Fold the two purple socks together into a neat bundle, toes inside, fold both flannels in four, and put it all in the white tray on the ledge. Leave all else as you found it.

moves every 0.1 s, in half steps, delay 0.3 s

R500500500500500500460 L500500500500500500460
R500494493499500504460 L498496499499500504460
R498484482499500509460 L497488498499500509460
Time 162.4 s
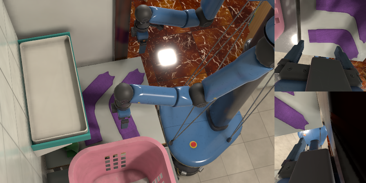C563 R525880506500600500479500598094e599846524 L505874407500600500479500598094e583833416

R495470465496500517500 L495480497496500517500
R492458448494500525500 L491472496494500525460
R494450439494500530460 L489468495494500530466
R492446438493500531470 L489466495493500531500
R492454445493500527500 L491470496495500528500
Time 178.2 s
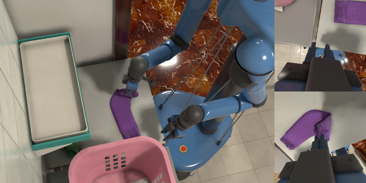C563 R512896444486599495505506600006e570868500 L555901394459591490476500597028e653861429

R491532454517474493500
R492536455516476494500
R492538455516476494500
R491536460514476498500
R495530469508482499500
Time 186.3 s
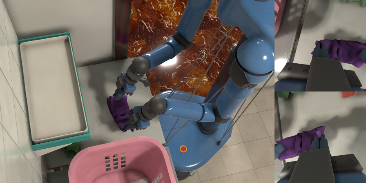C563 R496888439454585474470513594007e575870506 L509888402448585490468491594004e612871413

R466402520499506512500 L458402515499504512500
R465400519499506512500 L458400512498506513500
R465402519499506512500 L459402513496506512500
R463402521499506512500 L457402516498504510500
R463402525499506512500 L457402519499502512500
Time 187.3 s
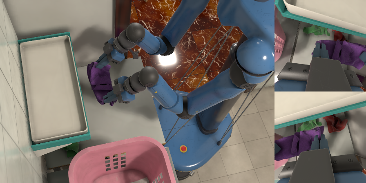C563 R475835451434571476476509597007e550859492 L485835412431572491476489597004e569860415

R434428527505502511500 L434450535508500503500
R421442523509502504500 L421478533512502496500
R411452518511502498500 L411502530515504489500
R407458518515502493500 L407514528518504485500
R410464517519502491500 L408518531519504487500
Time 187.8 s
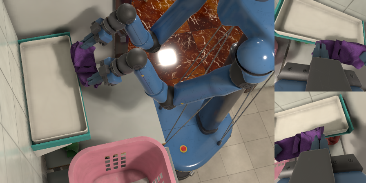C563 R458813459427565479476504597007e532847489 L468818421428569495477482596004e551847420

R421472518521502488500 L416522536521504491500
R431482518522502486500 L424528539522504493500
R439490518524502483500 L431534542525506496500
R446496518525504481500 L436536543525506496500
R452502516523504484500 L443538543524504497500
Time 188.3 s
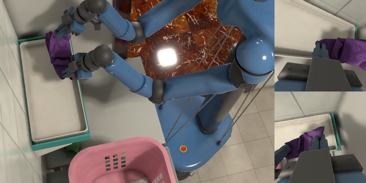C563 R435805464434575492477490597007e515827487 L444824430437577511477468592004e539834419

R459506513520502489500 L451540542521502498500
R474512513516502494500 L464540541516502499500
R484514513514502498500 L475540539513504499500
R490524510511500498500 L487534532510502500500
R495534507508500499500 L491524523507502500500
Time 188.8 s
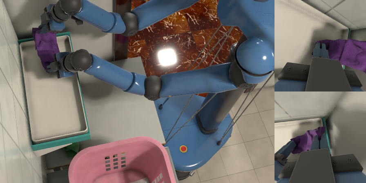C563 R422806468444582509477474594007e508813485 L429834442440575528479452585004e535827420

R497548505507500500500 L495514514
R499556502506500502500 L499504504503500500500
R500548500
R502530501503500502500
R500512503
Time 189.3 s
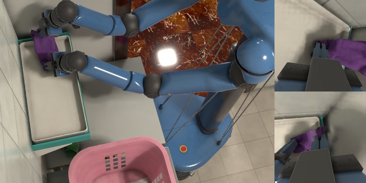C563 R420817470445582516477467592007e511818486 L426839447441574533480447582004e535826421

R502504501
L500500500
hold
hold
hold
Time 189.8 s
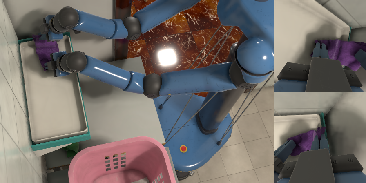C563 R420821470444581517477465591007e512821486 L426840447441574533480447582004e535827421

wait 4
L501498498500500500524
L502498497
L502496494
L503494492
L505492486
L506492477498500499500
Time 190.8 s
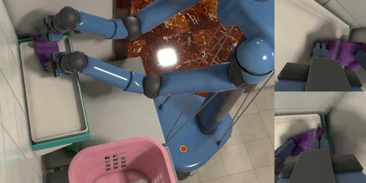C563 R420821470444581517477466591007e512821486 L426839447441574533480447582004e535827421

L511478464496500499500
L517462448492498501500
R503496495 L528454436489498502500
R504492491503500500500 L535450429484498501500
R505488482504500501500 L543452421482498502500
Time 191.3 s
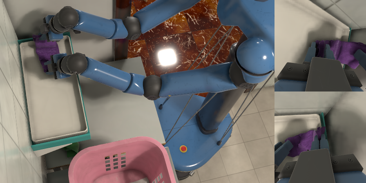C563 R420821470444581517477466591007e512821486 L428835440441574531479449584028e535827418

R507488473504500501500 L550454418479496502500
R510494465506500502500 L560462422478496504500
R510500461508500503500 L569472426477496506500
R511510459510500502500 L576482434475496504500
R511516459510500502500 L579488440475496504500
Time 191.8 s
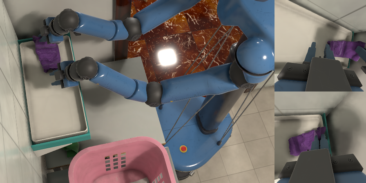C563 R421819467444581519477464590007e512819483 L438823422438577519478461590028e536829412

R511522459510500502500 L577496449477498506500
R510526461512500504500 L576502458478498507500
R509530462512500504500 L572510467480498508500
R508534464512500504500 L567514474481498509500
R509534467512500504500 L564516479481498509500
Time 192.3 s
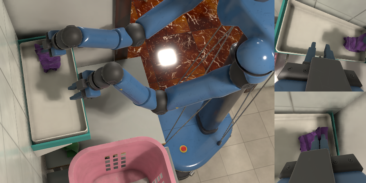C563 R424824455442577527479454586007e517819474 L460819404433575498477482596028e546842408

R509532470512500504500 L561516482481498509500
R507526476509500501500 L549512486485498507500
R504518483506500502500 L534508490491500506500
L515504496496500502500
R501502498
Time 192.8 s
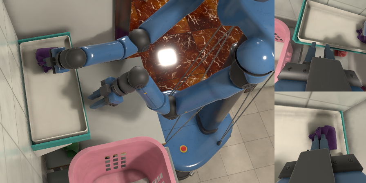C563 R427833445440572535480444581007e521820469 L478822397427567485476497597028e560854409

hold
L500500500
hold
hold
hold
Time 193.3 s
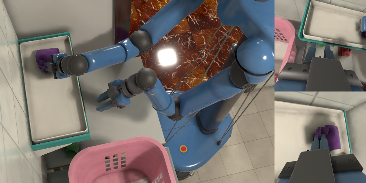C563 R427834444439571536481443580007e522820468 L481823396426565483476499597028e561855409

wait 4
R500498500501500498517
R501496498
R502492497
R501490496
R501488496
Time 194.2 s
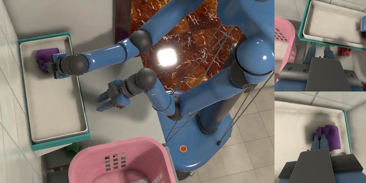C563 R427834444440571536480443580007e522820468 L481823396426565483476499597028e561855409

R502488494
R504482491
R505472489499500502500
R510466490493500500500
R513464495486498500500 L502498501
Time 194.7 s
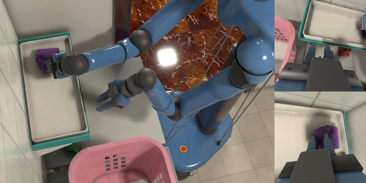C563 R427831442440571537480443579024e521817467 L481823396426565483476499597028e561855409

R515464506476498500500
R520468517470498498500
R523470523467496499500
R523474526466496500500
R524478532466498500500
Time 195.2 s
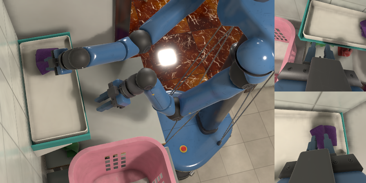C563 R431822441440576525479454587024e521819469 L481823396426565483476499597028e561855409

R526482536466500500500
R526484536466500500500
R525484534469498503500
R519488528476498503500
R513492519484500501500
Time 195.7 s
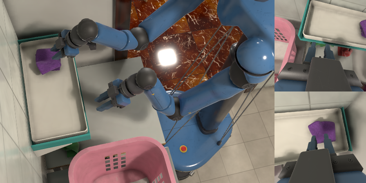C563 R437816450439579498477485596024e520829480 L481823396426565483476499597028e561855409

R507496507493500500500
R502498501
hold
R500500500
R503500502500500500512 L502502501500500500516
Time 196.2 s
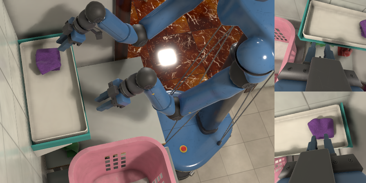C563 R441813455438577485476500597024e520833485 L481823396426565483476499597028e561855409

R517500507498500506500 L504518508501500496500
R536502515496500512500 L509540516501500491500
R560504525493500517500 L516566526503500482500
R580506532492500521500 L522588535504500476500
R588514535493500520500 L521598539504502476500
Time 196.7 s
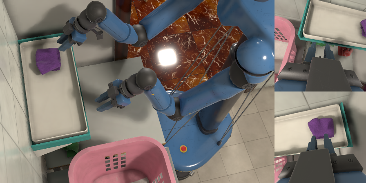C563 R442814456437576484476500597024e521834485 L481825397427567483476499597028e562856410

R584528534496500512500 L516600540504504481500
R573552529500500500500 L502598543502508487500
R563578522502500490500 L489596546503514492500
R555592519503500485500 L484592547502516497500
R554596521505500482500 L481592548501518498500
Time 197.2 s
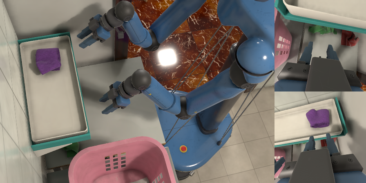C563 R465819465425564480476502597036e541855494 L486851407441580487478500598044e575863414

R554596521507500480500 L478590546500518500500
R554596521505500479500 L473586542500518500500
R555596519507500476500 L454574534500518500500
R555598519508500474500 L436566526500516503500
R553598515508500474500 L423560519500516503500
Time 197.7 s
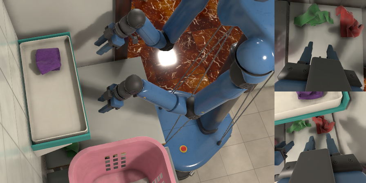C563 R480844470436575483476502597036e560866504 L480877420443582496494500600044e584867416

R552598517508500474500 L416556515500518503500
R552594517506500477500 L415550514501516506500
R550590516504500481500 L420548513501516506500
R541570511503500485500 L438536508500512503500
R528546510503500492500 L458522505500508503500
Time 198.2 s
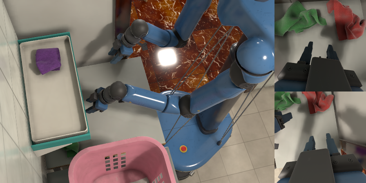C563 R495871476455589489476500597036e577871512 L462895426442581506510500600044e572862417

R514522505502500497500 L476510503
hold
L498496499
hold
hold
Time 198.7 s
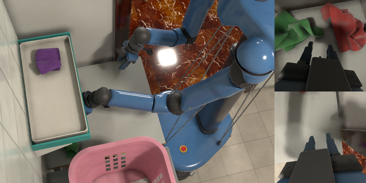C563 R503885478464593491476500597036e584871517 L449903428441580511518500598044e564857417

R500500500
L492500501
L479504505497500500500
L460510509497498500500
L439518514497496500500
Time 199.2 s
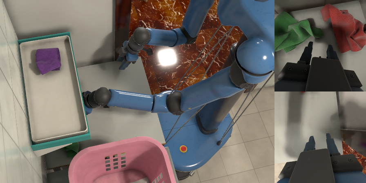C563 R503885478464593491476500597036e584871516 L449903428441580511518500598044e563857417

L434522515494496501500
L442524513
L461526510497498500500
L482526505
L496524499
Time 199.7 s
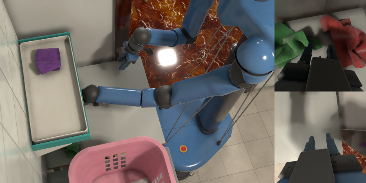C563 R502885478464593492476500597036e584871516 L434908431440580506515503599044e547842420

L501518498
L503514500
hold
hold
L503512500495494507500
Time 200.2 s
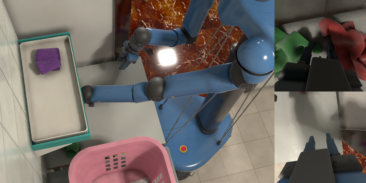C563 R503885478463593491476500597036e584871516 L431912432439579505515505599044e539833421

L503510500491490513500
L503508500494492508500
L503508500499496502500
hold
hold
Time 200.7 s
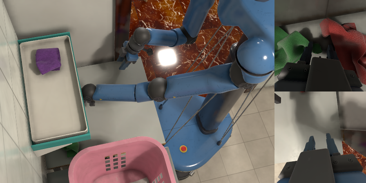C563 R503885478464593492476500597036e584871516 L431912432434575498510510599044e542837423

L504508498501500498460
L505508493501500498460
L504508488501500498460
L501506484501500498463
L500506486
L502508487
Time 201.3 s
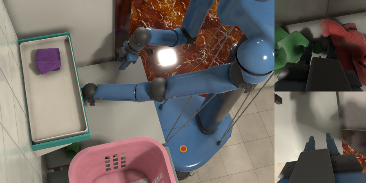C563 R503885478463593491476500597036e584871516 L431912431434575497509511599038e543838423

L502506487
L501506488
L501506491
hold
hold
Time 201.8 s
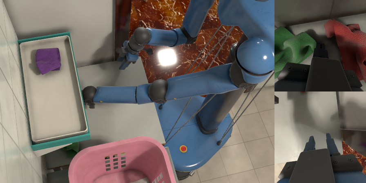C563 R503885478464593491476500597036e584871517 L431912428434575498509511599002e543839421

hold
R506502502498494499500 L515502503501500496500
R512504504500490497500 L532496510502502494500
R520504507501484498500 L553488522505504493500
R528506510501478498500 L569478531506504492500
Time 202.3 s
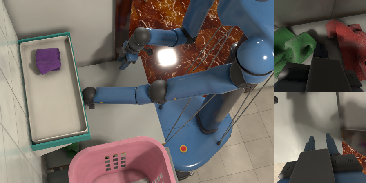C563 R503885478464593491476500597036e584871517 L431912427434575498509511599002e545840421

R534508511502476497500 L578472535506506492500
R532506513502474497500 L580472536504506491500
R528508510502472497500 L580480532502508490500
R521510508503468495500 L580488529501510488500
R520510507505466493500 L582496526500510490500
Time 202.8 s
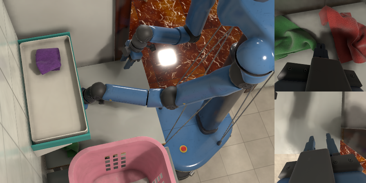C563 R509887480468594486458500591036e591871520 L447907434439579503513506599002e563856421

R518510505505464493500 L583500524498512489500
R518510505503464495500 L584500522498514489500
R518510505505464496500 L584498522498514489500
R517510504506464499500 L584500522496514488500
R513508502504464501500 L582500519496514488500
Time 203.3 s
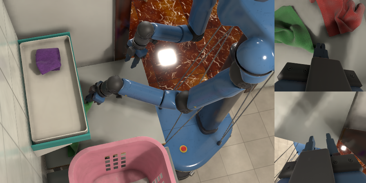C563 R515889482477595481434499575036e593871521 L467905441447584507522505598002e576863421

R506508499504464501500 L576500507496518488500
R499506494505464503500 L569502495494522488500
R494506491507464505500 L564502489494526488500
R492506490507464505500 L564502486494526488500
R490504490508464506500 L565504484494526488500
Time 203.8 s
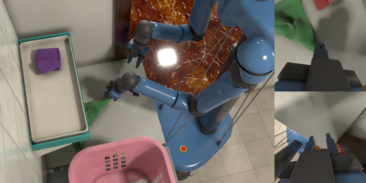C563 R518892483485597478413497548036e594871521 L489905446457590511535505593002e590868420

R491504491508464506500 L563504483491526489500
R491504491508464506500 L562502485491526489500
R491506489508464506500 L563502483494526488500
R489508478508464506500 L562504475494526488500
R487508466508466506500 L557504464492526490500
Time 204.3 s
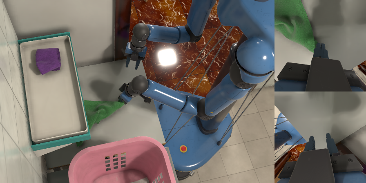C563 R516893480488597481401490512036e589871519 L508906442471595514559507580002e601870416

R483510447507466505500 L554504450491528491500
R481514433508464503500 L554504440492528494500
R480514427509464501500 L552504436492526494500
R480512427508464499500 L550504435489526495500
R482512431511466495500 L549504434489526495500
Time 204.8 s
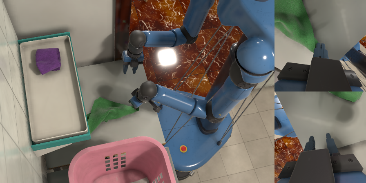C563 R512896471489598484404486477036e581871515 L524907432483598513578505562002e612871414

R484512435511468495500 L547506440492524494500
R487510449508474496500 L537504455493520495500
R491506467507484497500 L523502470495514497500
R496502485503492500500 L511500484
hold
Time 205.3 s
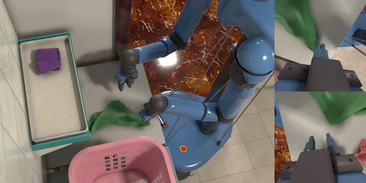C563 R508900453495599491415491448036e570869505 L537908417490599509590505544002e620871414

R500500500
hold
hold
L500500500
hold
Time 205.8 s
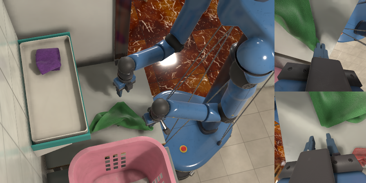C563 R507900449497600493419494442036e566867501 L540908412492599508592505538002e622871414

R500500500
R501506491502496501500
R505516479502490501500 L500500500500502500500
R508528464504484501500
R508536454503480502500
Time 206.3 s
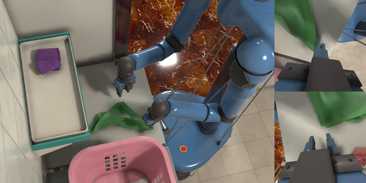C563 R507901448497600494420494441036e566867501 L540908413492599508592505538002e622871414

R506538460503482502500
R504538473503486502500
R502534487
R501528496
R500522500
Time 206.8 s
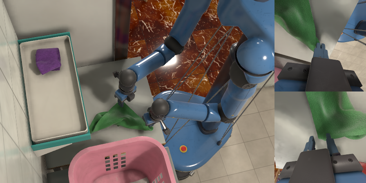C563 R508910439496600497429495430036e566866497 L540908412492599508593505537002e621871414

R502514501
R502506501
hold
L500500500
hold
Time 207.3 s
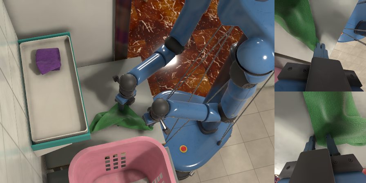C563 R508915438495600496430494428036e566866497 L540908413492599508593505537002e621871414

hold
R500506500501500498464
R498504499
R493504495
R491506491
R493506493
R493506495
R495506497
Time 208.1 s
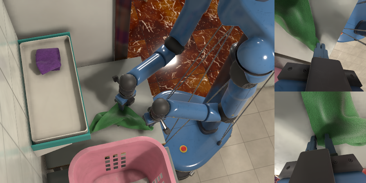C563 R508915437496600496430494428021e565866496 L540908413492599508593505537002e622871414

R495506497
hold
hold
hold
hold
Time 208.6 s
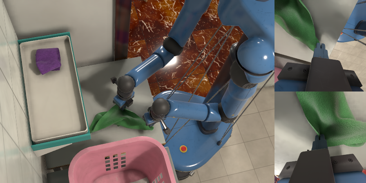C563 R506915435496600496430494428003e564865494 L540908413492599508593505537002e622871414

R493490507498504503500 L485486497497500505500
R488470514496510509500 L467470491495502511500
R481442523493518517500 L446452487491502516500
R475420532492524521500 L431436483489502519500
R473408535490526525500 L422426482487504522500
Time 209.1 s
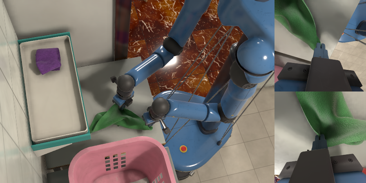C563 R505912436493600495428491431003e565866496 L536905412488599506593509537002e620871414

R473406535490526525500 L419424483486504524500
R472406537490526525500 L419424483486504524500
R470408535490526525500 L421424481486504524500
R462410527488524524500 L421424484488504524500
R451412517490520522500 L422422487491502523500
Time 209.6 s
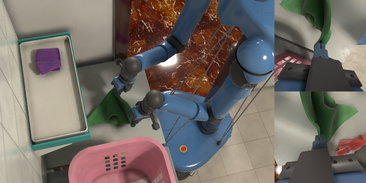C563 R497888445469595490419468451003e568867500 L516886407468595495589532532002e603871413

R439414506488518521500 L422420489491502523500
R428416498486516520500 L424418493492502521500
R424418493487512518500 L426418494493502520500
R430426495489512516500 L432424496493504517500
R461454500492510511500 L460454499495502511500
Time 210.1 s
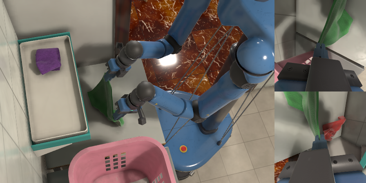C563 R483864449449585487420448471003e560865496 L494864403449585487581552526002e584867413

R495490507495508504500 L495490504
R534528511499504494500 L534528511501502496500
R563556515502502490500 L565556516504502488500
R575568516503500485500 L573568517505500486500
R575572518504500483500 L573572517503500485500
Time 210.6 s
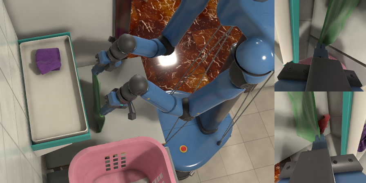C563 R474855449443581486422441481003e554861493 L486855403443581485577559523002e576863413

R573572517504500483500 L573572517504500483500
R571572518504500483500 L573572517504500483500
R569570517503500485500 L571570518503500485500
R571568518503500485500 L571568518503500485500
R570566515503500485500 L569566517503500485500
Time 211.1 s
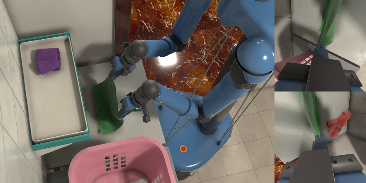C563 R494874454454588489414453479003e569868502 L506874408454588489585547524002e594869414

R567566515503500485500 L566566514502500487500
R565566516502500487500 L566566514504500488500
R565564516502500487500 L565564516504500488500
R566564514502500487500 L565562516502500487500
R561560514504500488500 L561560514504500488500
